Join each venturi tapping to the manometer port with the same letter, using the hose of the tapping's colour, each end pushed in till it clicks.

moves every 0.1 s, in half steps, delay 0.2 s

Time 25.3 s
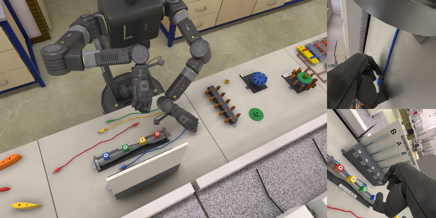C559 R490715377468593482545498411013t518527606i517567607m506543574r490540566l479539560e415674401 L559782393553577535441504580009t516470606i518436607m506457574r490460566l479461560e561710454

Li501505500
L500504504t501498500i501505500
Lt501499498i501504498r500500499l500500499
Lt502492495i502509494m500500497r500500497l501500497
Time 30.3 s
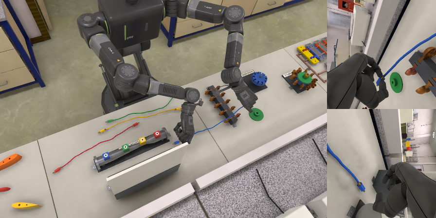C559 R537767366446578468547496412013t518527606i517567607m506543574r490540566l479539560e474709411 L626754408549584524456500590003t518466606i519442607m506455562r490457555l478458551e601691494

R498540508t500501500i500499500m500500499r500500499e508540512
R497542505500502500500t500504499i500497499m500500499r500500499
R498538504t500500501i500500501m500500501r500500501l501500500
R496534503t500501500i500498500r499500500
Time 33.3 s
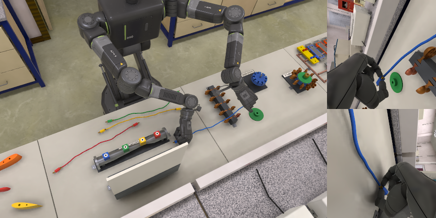C559 R537781367445578469546497411001t517535606i518559607m506543565r491541557l479540552e477720415 L626754408549584524456500590003t518466606i519442607m506455562r490457555l478458551e601691494

R491444505501510474500m500501499r500501499l500501499 L499492511483494517500
R489452504502512468500i501494497r500502499 L496492509478492523500
R489460504502514463500 L492492507476490524500
R487462505500514462500e454500472 L492490507476490524500
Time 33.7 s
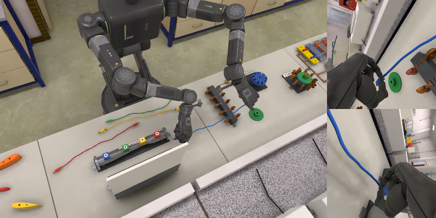C559 R536771367454584471541491409002t518534606i518558608m506545562r490542556l478541551e471714410 L627754409541589519453503588003t517466606i518441608m506455562r490457555l478458551e602691498

R487466505500516462500 L489490508476490524500e511504534
R486468507500516462500 L488490508475490526500
R486468507501514461500e456488480 L486488507475490526500
R483472508500514462500e456484480 L483492508477490525500
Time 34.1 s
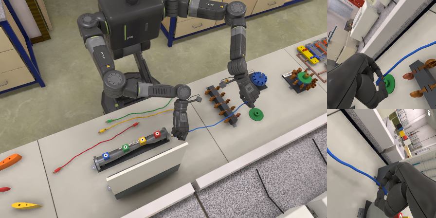C559 R535765368474593475528482406003t518534606i518558608m506545562r490543556l478542551e462713404 L625753410525597506446509584003t517466606i518441608m506455562r490457555l478458551e605693505

R484472506500514462500e457488482 L481490509477490525500
R485476508500514462500 L479492508477492525500
R483476508501514461500 L481490509476490524500
R482480509502514461500 L477492507476490524500
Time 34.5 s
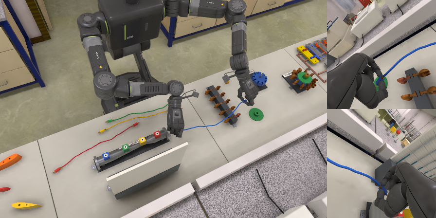C559 R533760370496597476514476404003t518534606i518558608m506545562r490543556l478542551e453711400 L621752411508599491439512578003t517466606i518441608m506455562r490457555l478458551e607694512

R481480509502514463500 L474490508475490526500
R480480510500514462500e460504490 L472492507477492525500
R478482510500514462500e460496490 L471490506476490524500
R478482510500514462500e461500493 L467492505476490524500
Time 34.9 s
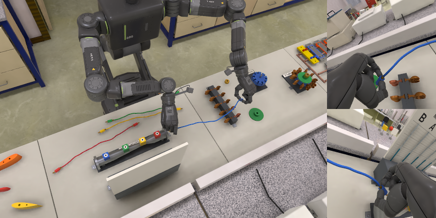C559 R531756371519595475498475403003t518534606i518558608m506545562r490543556l478542551e444713398 L616750412493597475432513572003t517466606i518441608m506455562r490457555l478458551e608697519

R478484510500514462500 L466490506475490526500
R480486510501514461500 L464492505477492527500
R478488510500514462500 L463492505477492525500
R478488510500514462500e467512500 L462492502476490524500
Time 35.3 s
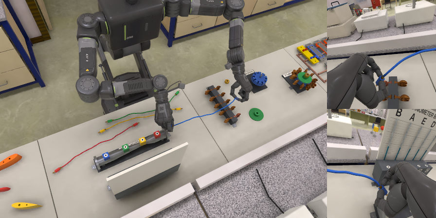C559 R528753373540587472483477404003t518534606i518558608m506545562r490543556l478542551e436714397 L610749412479589459425512565003t517466606i518441608m506455562r490457555l478458551e609700526

R477490511500514462500e470502499 L459492503476490524500
R479490512500514462500e472492498 L457494502477490525500
R479490512500514462500e480466495 L455494501477492525500
R479490512501514461500e491436491 L453496500475490526500
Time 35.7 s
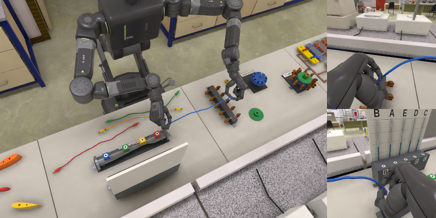C559 R525750375558574467468483407003t518534606i518558608m506545562r490543556l478542551e429717397 L602747412468576444419509558003t517466606i518441608m506455562r490457555l478458551e609703531

R478492510502514461500e500414491 L452498500475490526500
R475492511502514463500e511406494 L444500498477490525500
R468490512501512470500t500508496i501493497e515408500 L426498494479492521500
R460492515500510476500t500509495i501492496e507422503 L408498490484494515500
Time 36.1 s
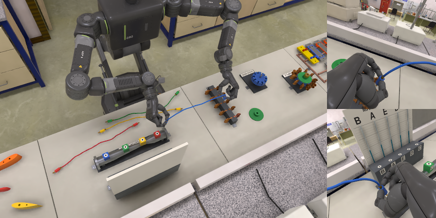C559 R522748377572557461457494410002t518534606i518558608m506545562r490543556l478542551e426707396 L593746411461560431414504552003t517466606i518441608m506455562r490457555l478458551e608707533

R458492514t500507496i501494497e496446505 L400496487491498509500
R463494514501502494500e491462505 L401496485e498520444
R471496511i502493496e490474502 L413498484e496518443
R477496507i501494497e494480504 L428498484e493518444
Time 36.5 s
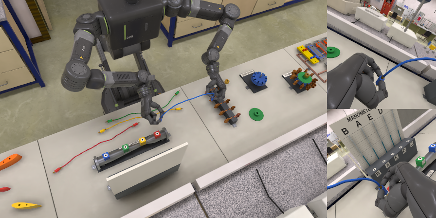C559 R515746379577547457452500412002t517535606i518559608m506545562r490543556l478542551e428691396 L576746409458550424413500549003t517466606i518441608m506455562r490457555l478458551e608713529

R485496504e496486503 L444498487e492516455
R489498504e499490502 L456498490e494512462
L474496494
hold
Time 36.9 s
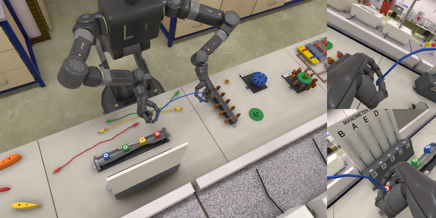C559 R511746380577547457452500412003t517534606i518559608m506545562r490543556l478542551e426687397 L563746406458550424413500549003t517466606i518441608m506455562r490457555l478458551e607717519

hold
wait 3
R497498501 L502500501
hold
hold
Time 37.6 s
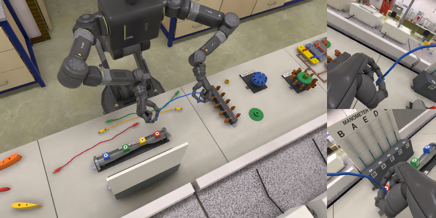C559 R511746380577547457452500412003t517534606i518559608m506545562r490543556l478542551e426686397 L561746406458550424413500549003t517466606i518441608m506455562r490457555l478458551e606718516

hold
B500499500
B499493501
B497483502
B495471503
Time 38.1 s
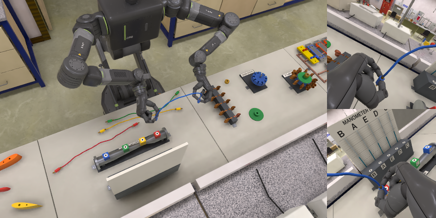C559 R511746380577547457452500412003t517534606i518559608m506545562r490543556l478542551e426686397 L561746405458550424413500549003t517466606i518441608m506455562r490457555l478458551e606718516

L489494499 B493459503
B491449504
B490442505
L499498502500498500500t501493496 B489437506
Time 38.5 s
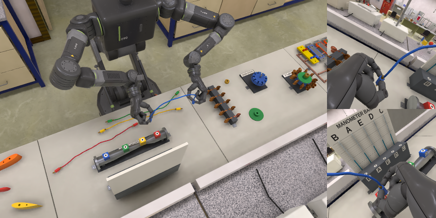C559 R502746378578547458452500412003t517534606i518559608m506545562r490543556l478542551e416686393 L552746403458550424412500548003t517466606i518441608m506455562r490457555l478458551e596718514

B488434506
B488432506
B489432506
B489436506
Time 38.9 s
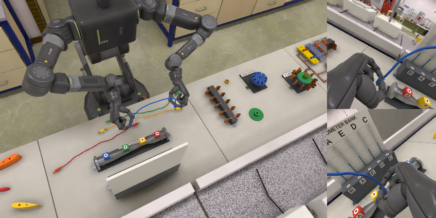C559 R479746370578547459454500411003t517534606i518559608m506545562r490543556l478542551e394686385 L529746397460550423411500546003t517466606i518441608m506455562r490457555l478458551e571718508

B490442505
B491449504
B493458504
B495469503
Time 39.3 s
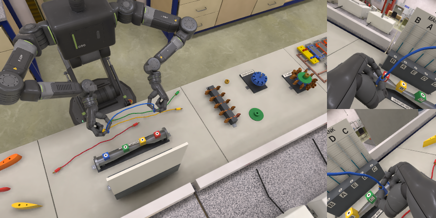C559 R454746362579547461455500411003t517534606i518559608m506545562r490543556l478542551e370686376 L504746390461550423410500545003t517466606i518441608m506455562r490457555l478458551e545718502

B497480502
B498491501
hold
hold
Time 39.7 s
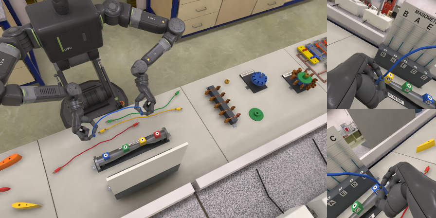C559 R442746358580547461456500410003t517534606i518559608m506545562r490543556l478542551e358686370 L491746385462550422410500544003t517466606i518441608m506455562r490457555l478458551e531718498

hold
hold
hold
hold
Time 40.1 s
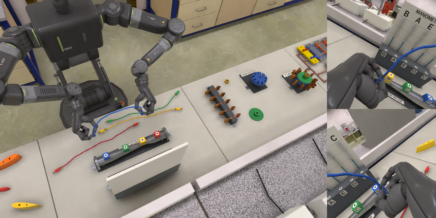C559 R443746358579547461456500410003t517534606i518559608m506545562r490543556l478542551e357686370 L492746386462550422410499544003t517466606i518441608m506455562r490457555l478458551e531718499

hold
R505498494 L500500485
R511496485500502500500 L501502465501504498500
R516496474500506500500 L500504443504514497500
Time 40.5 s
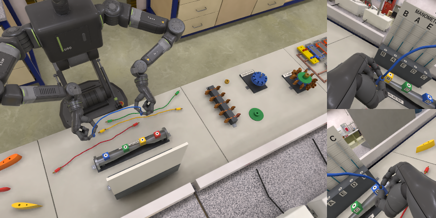C559 R442746358579547461456500410003t517534606i518559608m506545562r490543556l478542551e357686370 L491746386462550422410500544003t517466606i518441608m506455562r490457555l478458551e531718498

R521496470500510500500 L502504430504522495500
R523496469500512500500 L502506424507526494500i501507497e494480446
R524494467500512500500 L503508422505528494500t502491495i502508496m500500501e492472441
R523494469500512500500 L504508425505528494500t502489494i502510495
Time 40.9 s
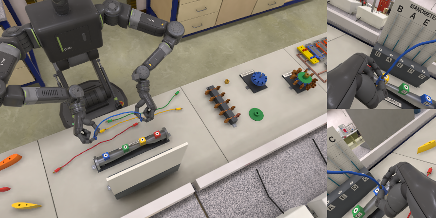C559 R445746354578547458453500412003t517534606i518559608m506545562r490543556l478542551e359687370 L491747376457552426414500551003t517466606i518441608m506455562r490457555l478458551e530718492

R521498470500510500500 L503510431505526494500t502487493i502511494
R518502475500510500500 L501510436505524494500t502486492i502513493
R515504476500510500500 L501512441505524494500t502484491i503514492
R514506480500510500500 L499512449507522494500
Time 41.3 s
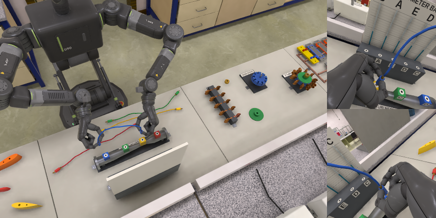C559 R450746347574547453446500416003t517534606i518559608m506545562r490543556l478542551e365688371 L492750362446557438425501566002t517466606i518442607m506455563r490457555l478458551e528712480

R513510482500510500500 L501512456506522496500t502483491i503515492
R510514487498508499500 L499512464504520495500
R509516491498508499500 L501512470503518495500t502485492i503514493
R504518491500506500500 L502508477503516495500t502484490i503515491e436410424
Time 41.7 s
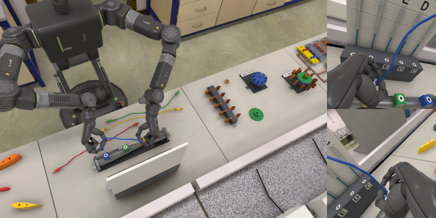C559 R453747342571547448441500420003t517534606i518559608m506545562r490543556l478542551e369690371 L492753351439561449436500577002t517465606i518442607m506455563r490457555l478458551e523702468

R503520493 L504506482503514495500t502483490e438434434
R502520496 L502510492504512497500e458470458
R500518500 L498512499t502487493i502511494m500500499e478494476
R499510502 L499506502503502499500t501492496i500507497e493506490
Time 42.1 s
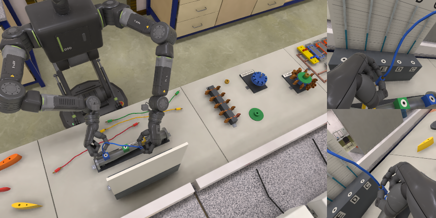C559 R455752340569547445437500422003t517534606i518559608m506545562r490543556l478542551e373694372 L492756346435564458447501585002t517465606i519442608m506455563r490457555l478458551e511685453

R499504502 Le497504496
Lt502492496
hold
hold
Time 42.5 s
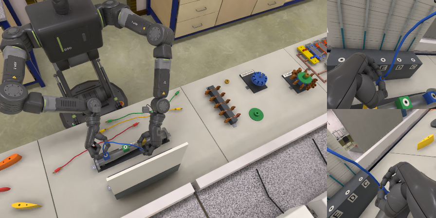C559 R455754340569547445437500422003t517534606i518559608m506545562r490543556l478542551e374695372 L492757346435565461449500586002t516465606i518442608m506455562r490457555l478458551e511686452

hold
hold
R499496502 L498498504
R501496503
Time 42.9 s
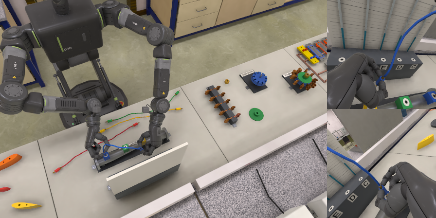C559 R455754340569547445437500422003t517534606i518559608m506545562r490543556l478542551e374695372 L492757346435565461448500586002t517466606i518442608m506455562r490457555l478458551e510686452

hold
hold
hold
R497500501499502497500
R496502503497502496500
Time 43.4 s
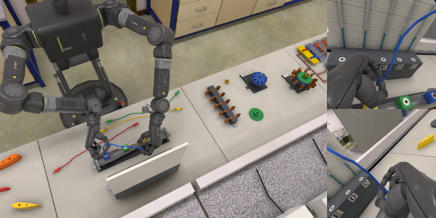C559 R455754340569547445437500422003t517534606i518559608m506545562r490543556l478542551e374695372 L492757346435565461448500586002t517466606i518442608m506455562r490457555l478458551e511686452

R498504504497500496500
R499506502
R499508502
R497508501
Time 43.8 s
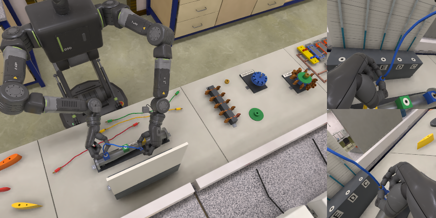C559 R455755340569545444437500422003t517534606i518559608m506545562r490543556l478542551e374696372 L492757346435565461448500586002t517466606i518442608m506455562r490457555l478458551e511686452

R499506502
R499508502t501507496i501493496
Rt502509495i502491495
Rt501511495i502490495
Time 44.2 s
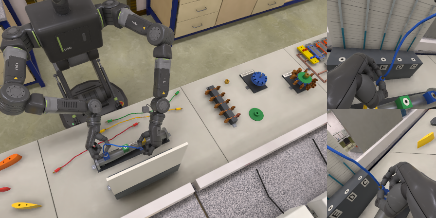C559 R455756340570545444437500422003t517534606i518559608m506545562r490543556l478542551e374697372 L492757346435565461448500586002t517466606i518442608m506455562r490457555l478458551e511686452

Rt501513494i502489494
Rt501514493i502487493
Rt501516491i503486492
hold
